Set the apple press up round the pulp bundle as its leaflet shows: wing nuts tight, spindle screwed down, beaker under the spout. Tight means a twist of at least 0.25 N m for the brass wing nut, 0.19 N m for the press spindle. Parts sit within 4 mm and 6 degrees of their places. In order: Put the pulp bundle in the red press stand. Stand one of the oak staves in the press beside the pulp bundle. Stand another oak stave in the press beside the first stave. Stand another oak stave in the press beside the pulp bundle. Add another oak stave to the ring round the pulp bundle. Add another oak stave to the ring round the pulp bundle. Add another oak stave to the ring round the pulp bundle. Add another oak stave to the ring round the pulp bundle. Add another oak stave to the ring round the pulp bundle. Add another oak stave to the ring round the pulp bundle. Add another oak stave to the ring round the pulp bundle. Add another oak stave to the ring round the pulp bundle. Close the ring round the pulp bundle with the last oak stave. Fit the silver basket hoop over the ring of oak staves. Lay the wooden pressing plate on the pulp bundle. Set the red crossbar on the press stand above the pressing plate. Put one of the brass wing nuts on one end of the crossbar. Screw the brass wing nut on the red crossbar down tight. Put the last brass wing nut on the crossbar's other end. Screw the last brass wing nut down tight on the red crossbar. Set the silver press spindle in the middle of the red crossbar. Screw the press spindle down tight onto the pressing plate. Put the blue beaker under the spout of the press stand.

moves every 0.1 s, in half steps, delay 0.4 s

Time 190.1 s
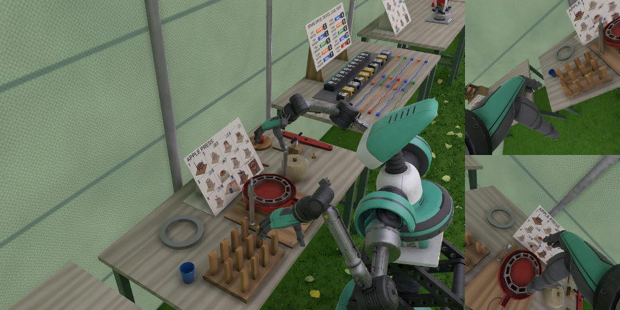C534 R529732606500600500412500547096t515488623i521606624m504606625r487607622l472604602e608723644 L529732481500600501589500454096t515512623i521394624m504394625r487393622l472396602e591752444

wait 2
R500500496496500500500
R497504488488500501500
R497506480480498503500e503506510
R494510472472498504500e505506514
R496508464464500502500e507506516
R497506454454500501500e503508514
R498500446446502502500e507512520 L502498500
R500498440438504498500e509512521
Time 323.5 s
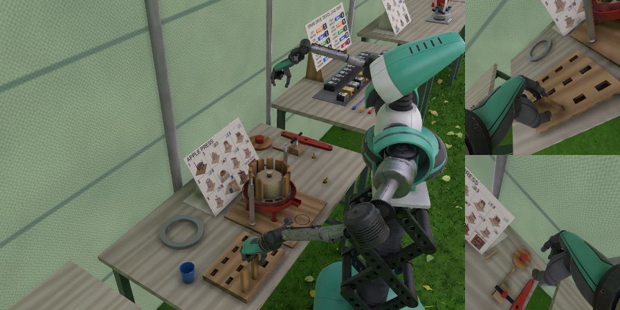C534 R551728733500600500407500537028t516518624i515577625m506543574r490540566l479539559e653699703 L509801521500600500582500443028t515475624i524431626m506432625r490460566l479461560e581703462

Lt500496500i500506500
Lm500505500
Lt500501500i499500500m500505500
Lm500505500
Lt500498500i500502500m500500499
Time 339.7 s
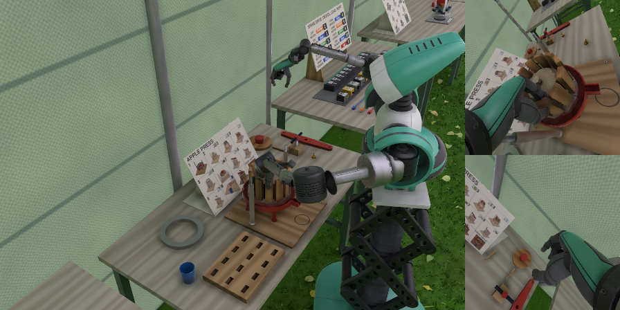C534 R551728733500600500407500537028t516518624i515577625m506543574r490540566l479539559e653699703 L527780604500600501493500400009t515467624i524443626m507442625r489457556l478459551e551703506

R443484432 L500504498t500501500
R437482422 Lt500501500i500498500m500498500
R436480420 L500492500t500502500i500497500m500497500
R439482422 L500470500t500505500i500493500m500494500r500501501l500501501
R443482428 L500444500t500507500i500490500m500492500r500501502l500501504
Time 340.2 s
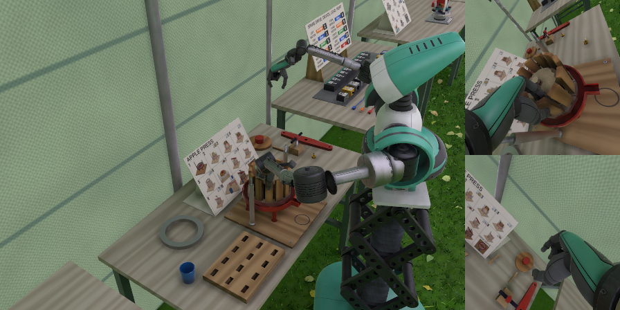C534 R545727725500600500407500537028t516518624i515577625m506543574r490540566l479539559e649704703 L528780604500600500493500400012t515469625i524442626m507441625r489457556l478459551e551703506

R454486441 L496414498500498500500t500504499r500502506l500501503e503454484
R465490456 L488398495500494500500i500496499r500501504l501501506e503448486
R482496477 L459404485500484500500r501503504l501501504e505448486
R493498492 L430428473500472498500r501502503l501501504e505468486
R500498500e500494502 L407464462500464498500r500501503e503484490
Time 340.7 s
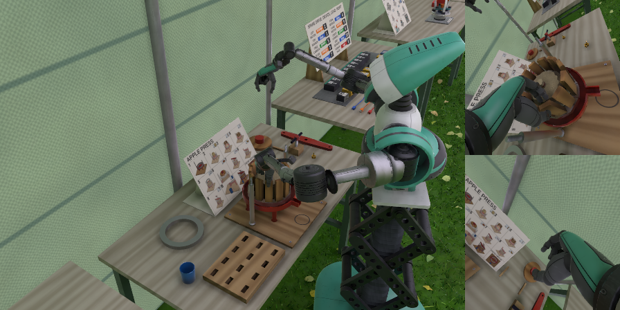C534 R530722707500600500407500537028t516518624i515577625m506543574r490540566l479539559e630712699 L527773604500600500493500400026t515474625i524434626m507434625r490458557l478460553e551701505

L397496459500460500500r500500502
L393520457498458500500
L393534459498458500500r500499501
L393538459500460500500r500499501e494514522
L393538459500460502500e492516529
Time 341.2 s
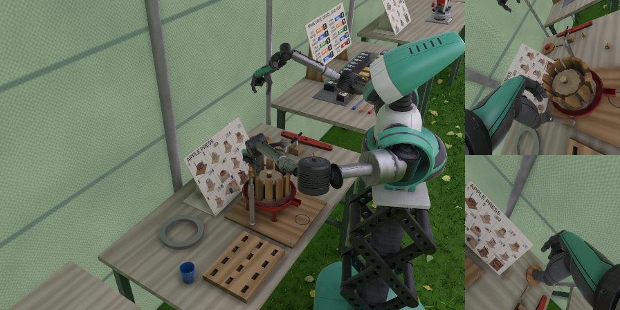C534 R527722703500600500407500537028t516518624i515577625m506543574r490540566l479539559e624713698 L513756598500600501513500401028t515475624i524432625m507432625r490461564l479461559e552691501

L395538459498458502500r500499501
L401538463498460502500
L416530470500468502500
L438522476500476502500
L467512488
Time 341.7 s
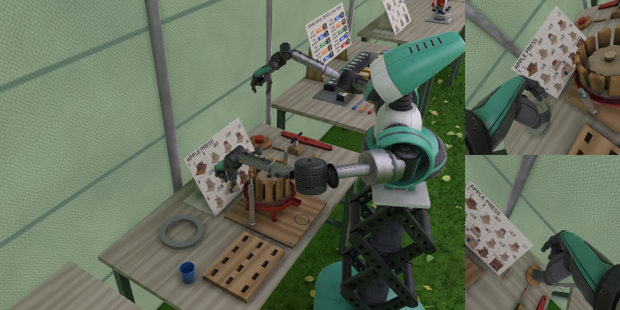C534 R526721703500600500407500537028t516518624i515577625m506543574r490540566l479539559e625712698 L488763589501600500544500410028t515475624i524432625m507432625r490460565l479461559e551694505

L488504495
hold
hold
hold
hold
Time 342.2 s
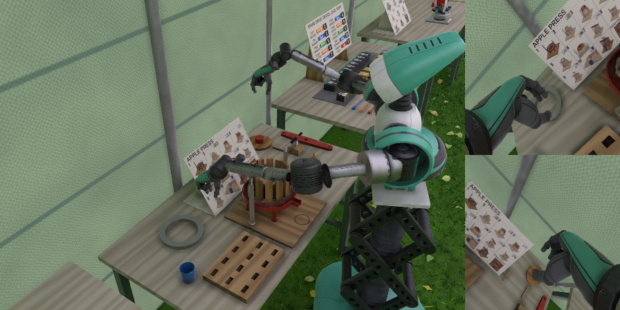C534 R526722703500600500407500537028t516518624i515577625m506543574r490540566l479539559e625712698 L470769581501600500564500424028t515475624i524432625m507432625r490460566l479461559e550700513

hold
L500500502
L500500502500498500500
hold
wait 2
R500502500 L500504500
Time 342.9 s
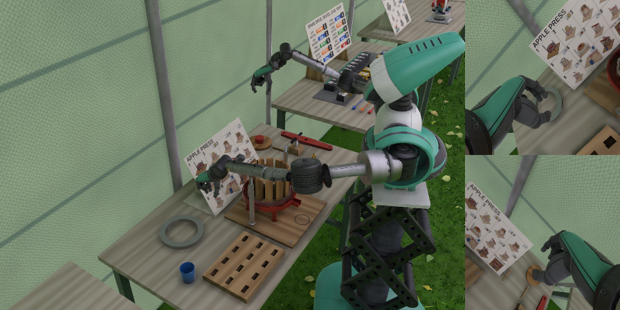C534 R526722703500600500407500537028t516518624i515577625m506543574r490540566l479539559e625712698 L470769581500600500564500423028t515475624i524432625m507432625r490460566l479461559e550700514

R500512500500500498500e494518498 L500512500e500524494
R500524500e490534497 L502524500e499548488
R498538500e490550499 L502538500e497568484
R498544500e492554501 L498544500e497572486
R500556500e496560500 L498556500e495580490
R500554500e496558502 L498554500e495574490
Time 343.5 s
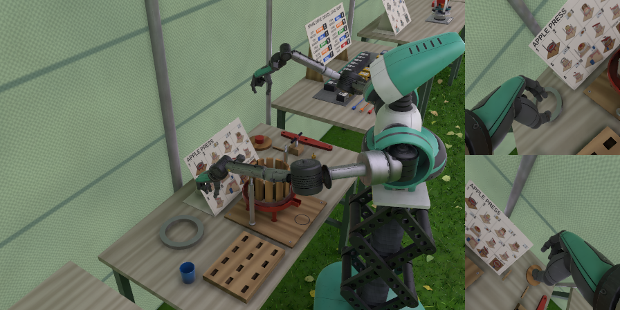C534 R526722703500600500407500537028t516518624i515577625m506543574r490540566l479539559e624713698 L470770582500600500565500424028t515475624i524432625m507432625r490460566l479461559e550702514

R500550500e496554502 L500550500e495570490
R500544500e494550502 L502544500e493562488
R500538500e492548503 L500538498e493556488
R500540500e494548504 L500540500e493556490
R500542500500500498500e494548504 L500542500500502498500e493558490
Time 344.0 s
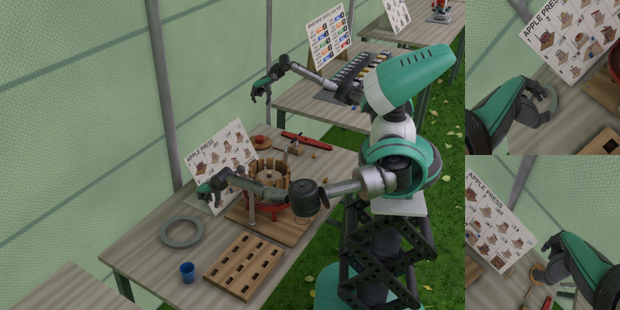C534 R526735703501600500407501537028t516518624i515577625m506543574r490540566l479539559e623726698 L470783582501600500565500424028t515475624i524432625m507432625r490460566l479461559e549720511

R500544502e494550504 L500546500e491562491
R500546500e494554504 L500546500e491566489
R500546500e494556504 L500546500e493566488
R500542500e494552504 L502542500e493562488
R502538500e494548506 L500538500e493558488
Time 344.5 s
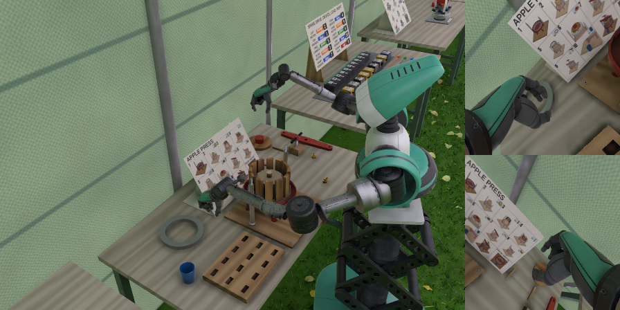C534 R526747703501600500407501537028t516518624i515577625m506543574r490540566l479539559e622739698 L470795582501600500565499424028t515475624i524432625m507432625r490460566l479461559e547735508

R502542500e494550506 L500542502e491562491
R500544500e494554506 L500544500e491566489
R500546500e494556506 L500546498e493570488
R500542500e492554507 L500540500e493570488
R502542500e492556507 L502542500e493572490
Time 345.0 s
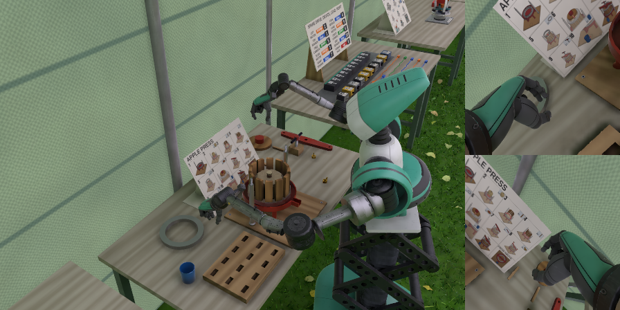C534 R526758703501600500407501537028t516518624i515577625m506543574r490540566l479539559e620752700 L470806582501600500564499423028t515475624i524432625m507432625r490460566l479461559e545751505

R502538500e490556507 L500538500500500502500e493574490
R502530500500500502500e488554507 L500530500e491572491
R502518498e488542505 L500516500e492560495
R504506500e492524503 L500504500e498540500
R504496500 L500496500500500502500e502516504
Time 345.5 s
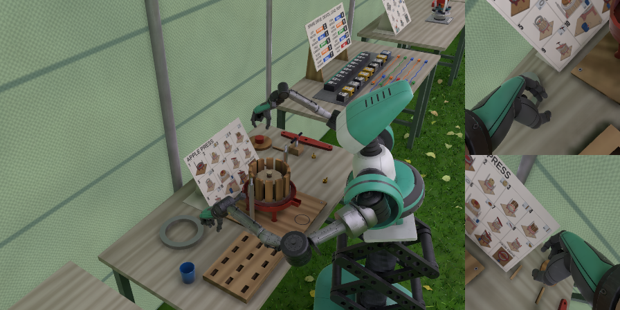C534 R526769703501600500407501537028t516518624i515577625m506543574r490540566l479539559e619766701 L470818582501600500564499423028t515475624i524432625m507432625r490460566l479461559e543768503

hold
R502504498500500500500
R498506500
hold
L494500498500496498500t500505500i500495500m500494500
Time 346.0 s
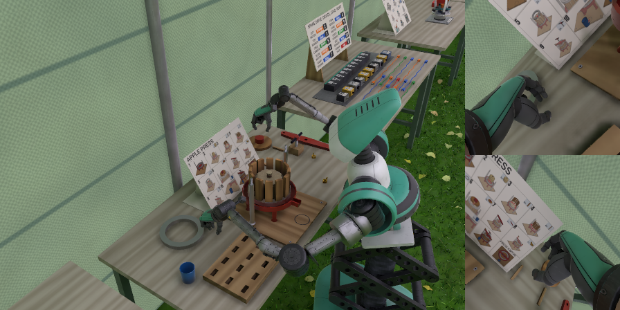C534 R526772703500600500407500537028t516518624i515577625m506543574r490540566l479539559e617774703 L470820582500600500565500424028t515475624i524432625m507432625r490460566l479461559e542781501

L475494490500490500500t500508500i500492500m500492500
L453490481500482500500t500507500
L428486471500472500500
L420484469500468498500
L428484473500472500500
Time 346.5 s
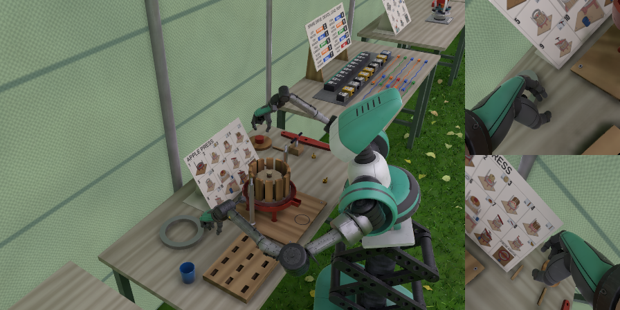C534 R526772703500600500407500537028t516518624i515577625m506543574r490540566l479539559e617774702 L469820582500600500566500425033t515477624i524429625m507429625r490460566l479461559e542780502

L450490479500480500500
L475494488
L492496495498496502500
L500500500
hold
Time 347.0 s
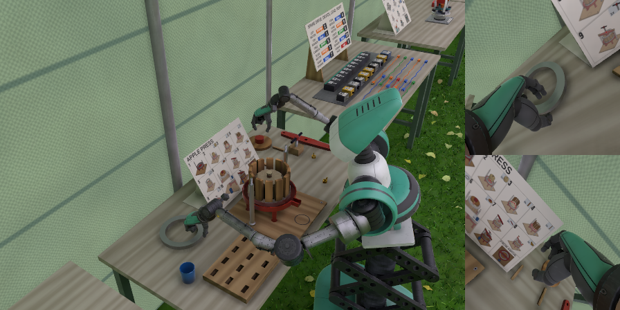C534 R526772703500600500407500537028t516518624i515577625m506543574r490540566l479539559e617774702 L452817575501600500580499441044t515482624i524424625m507424625r490460566l479461559e539776509

L500502500
hold
L500506502
L500518504
L500532506
L500542506502500502500
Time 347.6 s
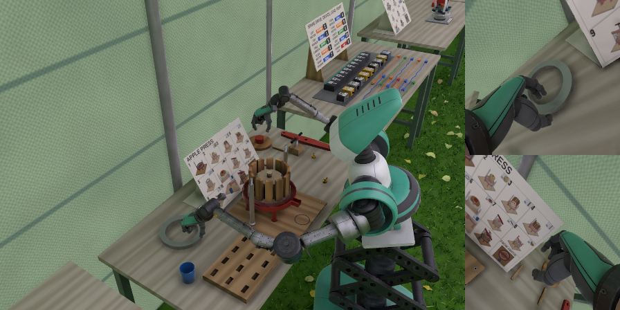C534 R526772703500600500407500537028t516518624i515577625m506543574r490540566l479539559e617774702 L450816574500600500582499443044t515482624i524424625m507424625r490460566l479461559e538775511

L500544504
L502538500
L502526500
L500514500
Lt500500501
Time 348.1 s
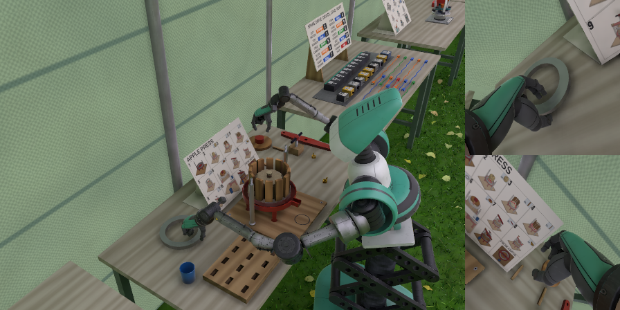C534 R526772703500600500407500537028t516518624i515577625m506543574r490540566l479539559e617774702 L450823575500600500582500443044t515482624i524424625m507424625r490460566l479461559e538778512

hold
hold
L502506500
L502502500t500495500i500504500m500505500
L502500498500500500500
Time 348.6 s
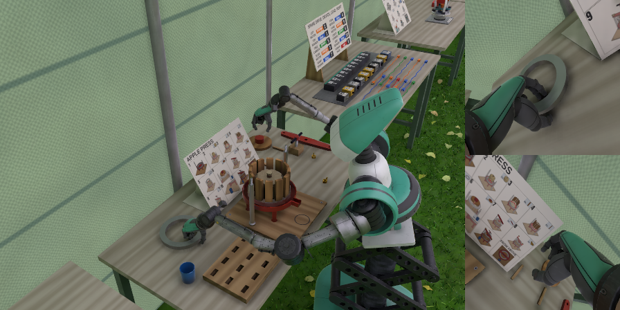C534 R527772703500600500407500537028t516518624i515577625m506543574r490540566l479539559e617774702 L450826575499600501582501443044t515483624i524424625m507424625r490460566l479461559e539780513

Lt501495500i500504500
L500500500t500495500i500504500m500503500
Lt501494499i499502500
Lt501485497i499506499m499507498r500500497l500499498
Lt502480495i499509498m499510497l501500497
Lt502477493i499512497m499512496r500500497l501499497
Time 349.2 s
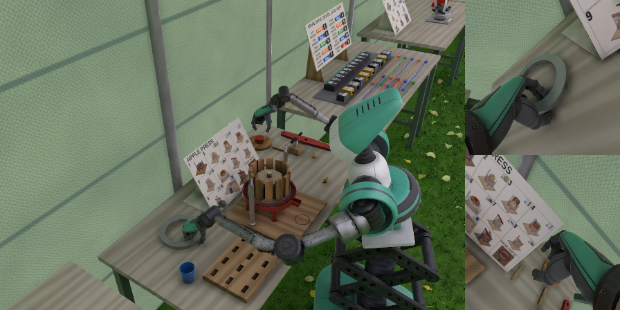C534 R526772703500600500407500537028t516518624i515577625m506543574r490540566l479539559e617774702 L450826575500600500582500443037t515480624i524427625m507429625r490460566l479461559e539779512

Lt502480493i499510498m500511496r500500497l501499498
Lt502479493i499511498m500513496l500500498
Lt502479492i499511497r500500497l500500498
Lt502477492i499512497m499514496r500500497l500500498
L500490500l500499498
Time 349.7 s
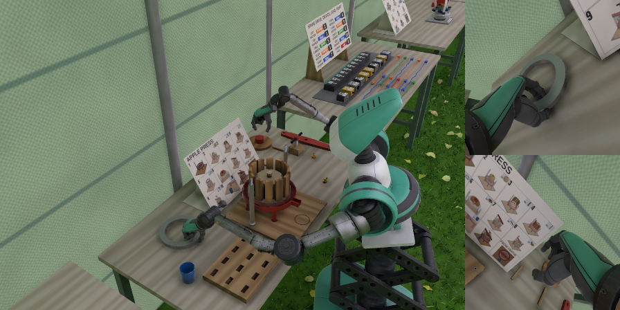C534 R526772703500600500407500537028t516518624i515577625m506543574r490540566l479539559e617774702 L450826575500600500582500443019t516468623i523434624m506434624r490460563l479461556e539780512

L502476500r500499497l500499498
L500458500
L500446498
L500428500t502477491m500514493r499499499l500499499e489468493
L502408500
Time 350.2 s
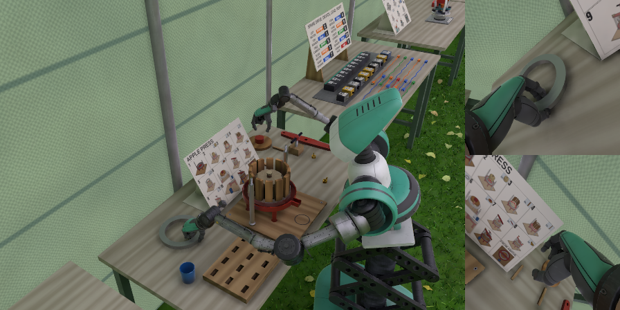C534 R526772703500600500407500537028t516518624i515577625m506543574r490540566l479539559e617774702 L450826575500600500582500443018t516469623i524436625m506435625r491460559l479460553e539779512

L506390502
L512382503502504500500t502478492i498513496m499515493r500499499
L523382508502506502500
L537386512500510502500
L551394517502514502500
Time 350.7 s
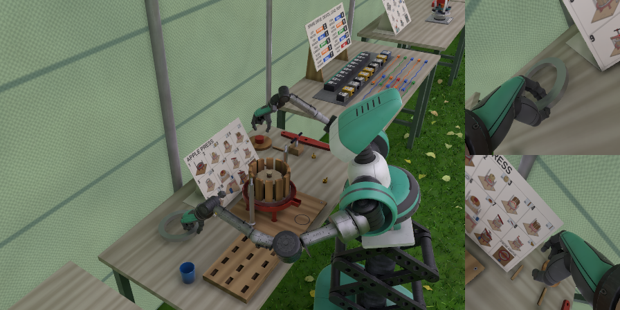C534 R526772703500600500407500537028t516518624i515577625m506543574r490540566l479539559e617774702 L450814575500600500582500443018t516468623i524434625m507434626r490458557l478459552e537773511

L562400520502518502500e499468482
L574410525502520502500
L582418526502522502500
L590428530504526500500
L596436531504528500500
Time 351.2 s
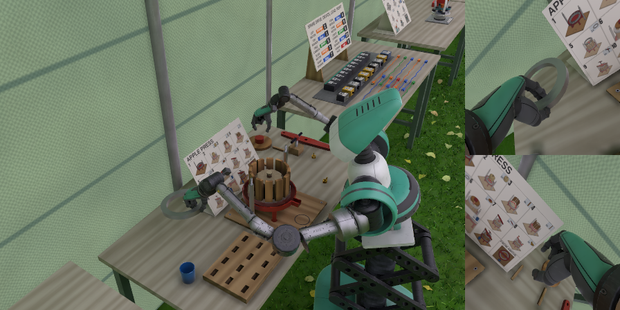C534 R526772703500600500407500537028t516518624i515577625m506543574r490540566l479539559e617774702 L457783578499600501579501438018t516467623i523434625m507434626r490457556l478458551e535764509

L601444533504528502500
L603450535504528502500
L605456535504528502500
L607458537504530502500e500492500
L609462537504530502500t501479492m498516492e498492504
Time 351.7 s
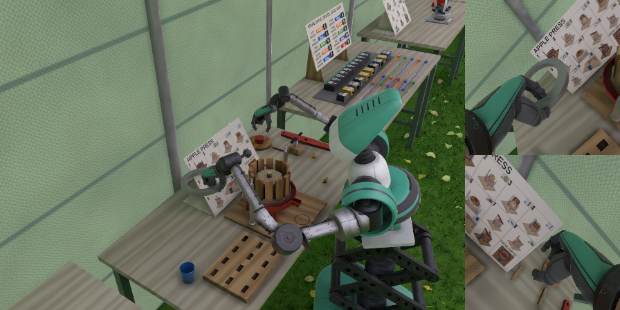C534 R526772703500600500407500537028t516518624i515577625m506543574r490540566l479539559e617774702 L475765584498600503566503425018t516467623i523434625m507434626r490457556l478458551e536760505

L611466538504532502500e497494510
L611478538504532500500e495502514
L611492538506530500500e497508514
L601520535506528500500
L584552528504524500500
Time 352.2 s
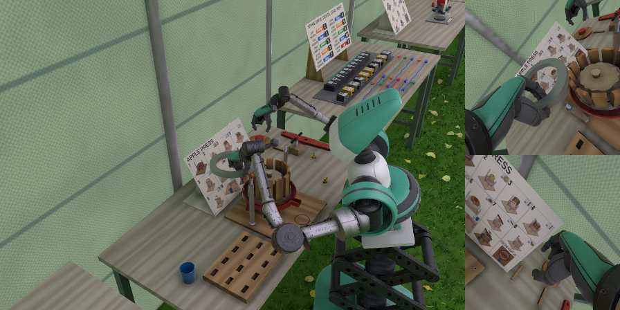C534 R526772703500600500407500537028t516518624i515577625m506543574r490540566l479539559e617774702 L504753593497600506544507411018t516468623i523435625m507434626r490457556l478458551e536758505

L555572518502516500500
L529570510
L508548503
L502522500
hold
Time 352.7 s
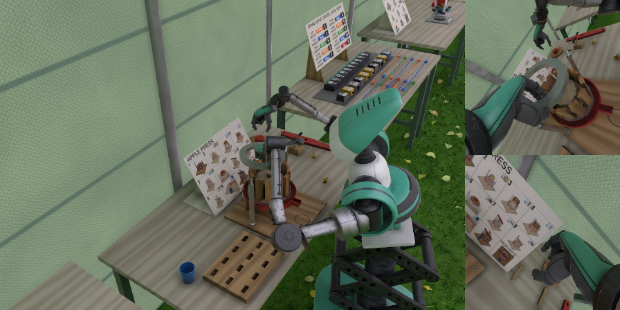C534 R526772703500600500407500537028t516518624i515577625m506543574r490540566l479539559e617774702 L529755602498600509521510403018t516468623i523434625m506435625r490457556l478458551e535761507

L502498500502502500500
hold
L500498500502500500500
hold
L504504498508500495500
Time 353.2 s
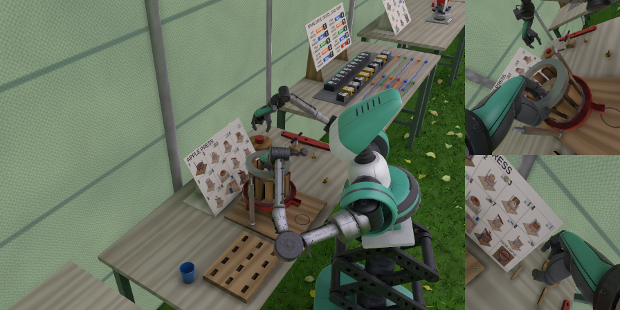C534 R526772703500600500407500537028t516518624i515577625m506543574r490540566l479539559e617774702 L532765603498600510518510402018t516468623i523435625m506435625r490457556l478458551e537768505

L508512495511500491500
L506518496
L504520498
L502520500502500500500
L502518500
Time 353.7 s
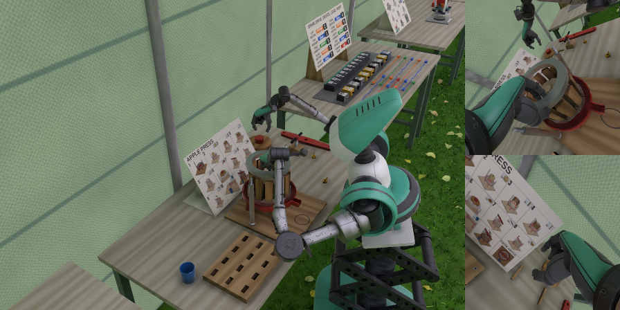C534 R526772703500600500407500537028t516518624i515577625m506543574r490540566l479539559e617774702 L533766603499599512518511402018t516468623i523435625m506435625r490457556l478458551e537769505

L500514500
L500514500t500480492i499513495
L502514500
L502514500
L502510500
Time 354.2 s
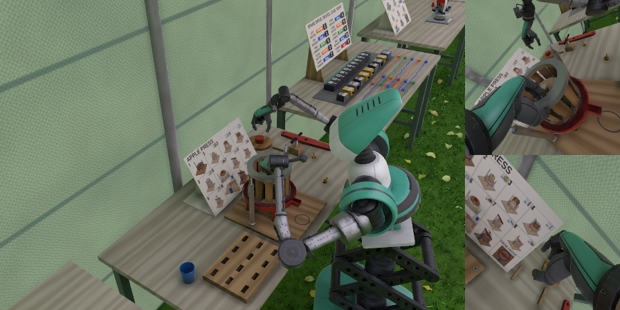C534 R526772703500600500407500537028t516518624i515577625m506543574r490540566l479539559e617774702 L534770603503599515518514403018t516468623i523435625m506435625r490457556l478458551e540773501

L500508500
hold
hold
hold
L498500498
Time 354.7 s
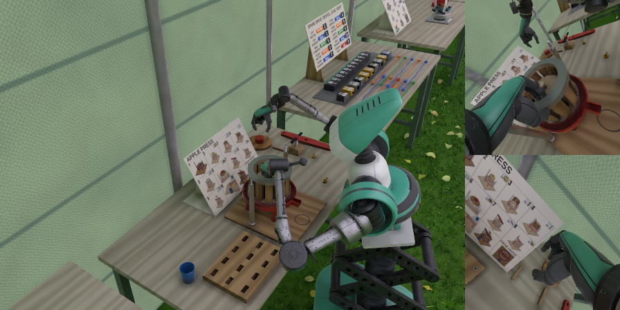C534 R526772703500600500407500537028t516518624i515577625m506543574r490540566l479539559e617774702 L534774603502599515518515403018t515468623i523435625m506435625r490457556l478458551e541775500

L496500498
hold
L498502498
hold
hold
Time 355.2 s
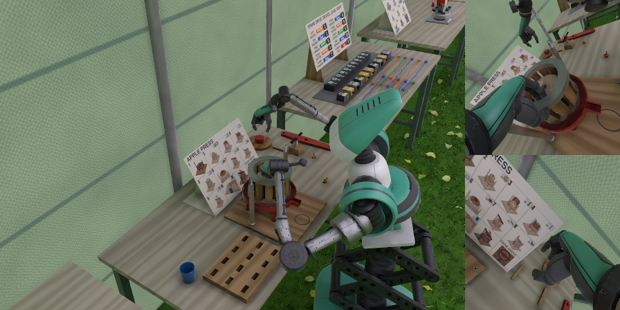C534 R526772703500600500407500537028t516518624i515577625m506543574r490540566l479539559e617774702 L533775603502599515518514403018t515468623i523435625m506435625r490457556l478458551e541775500

L500502500
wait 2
Rt499499501i500501501m500500501
Rt499493502i501508502m500501512 Lt502479493m500516492
Rt499483501i504515501m499510531
Rt500476499i505523499m499538546
Rt501478497i506521497m501559537
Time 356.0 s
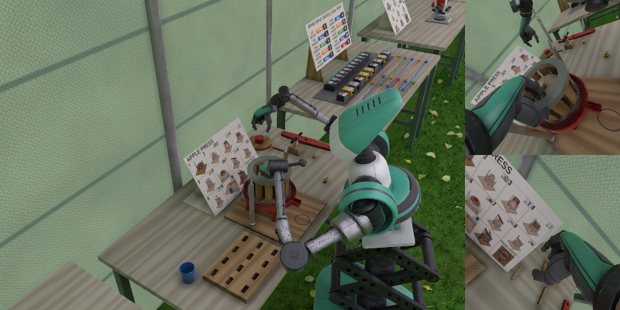C534 R526772703500600500407500537028t516518624i515577625m506543574r490540566l479539559e617774702 L533775603502599515518515403018t515468623i523435625m506435625r490457556l478458551e541775500

Ri505513498m501545519
Ri503505499m501526502
Rm500511500
Rt500499500
Rm500504500
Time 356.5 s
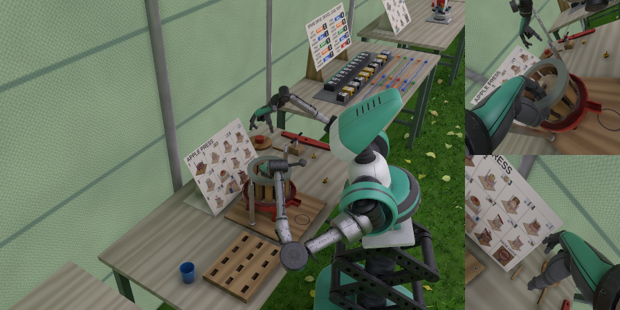C534 R526772703500600500407500537089t515492624i521603625m505588625r490540566l479539559e617774702 L533775603502599515518515403018t516469623i523436625m507435625r490457556l478458551e541775500

R500500502t500508502i500498501m500498500 L500502500500500500500t501483495i499509497m499513494
R501508520500508500500t500514501i500492501m500492499 Lt500493498i500504499m500505498
R501518542500518500500t500515501i500489501m500489500 L500500500t500501500i500499500m500499500
R499528570500528500500i500488500m500488500 Lt500501500i500499500m500499500
R498536588500536500500i500496500m500495500 Lt500502500i500498500m500498500
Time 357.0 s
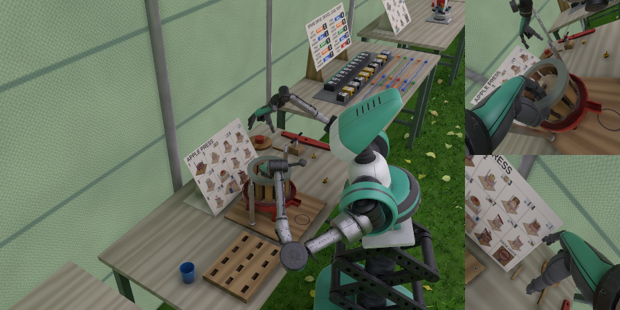C534 R526772703500600500407500537096t515488623i523606624m506606626r490540566l479539559e617774702 L533775603502599515518515403018t516469623i523436625m507435625r490457556l478458551e541775500

R499540600500540500500i500496500m500495500 L500498500t500502500i500498500m500498500
R499544602502542500500t500503500i500499500m500499500 Lt500505500i500495500m500495500r500500501l500500501
R499542604502544500500t500508500i500496500m500497500r500500498l500501499 L500496500t500509501i500492500m500493500r500500503l501502503
R499544602502544500500t499500500i500498500r500500501l500500501 L500494500t499508501i500494500m500494500r500501504l500501503
R499548602502542500500r500500501l500500501 L500476500t499506501r500502507l501502505
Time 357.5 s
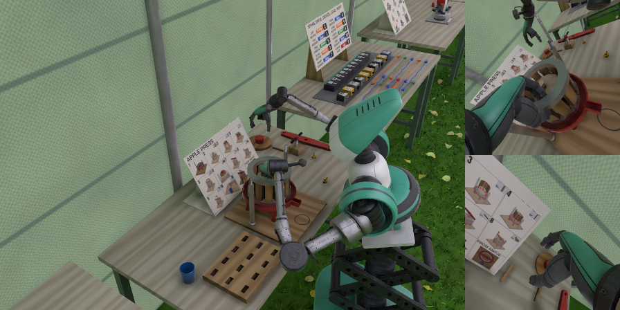C534 R526778717500600499417501555073t516504624i523592626m506593625r490540566l479539559e619774703 L533775603502599515518514403023t516471623i524433625m507433625r490457556l478458551e541775500

R499556600502540500500r500500501 L500452498i500499500m499498500r500500504l500501503
R500570590502538502500t500498500 L493426486500496500500r500499503l500500503
R499582574502532502500 L482414471498492500500r500500502l500500502
R499582548502520500500 L466434442496486500500r500500502
R500566524502510500500 L452464417496478498500e516474445
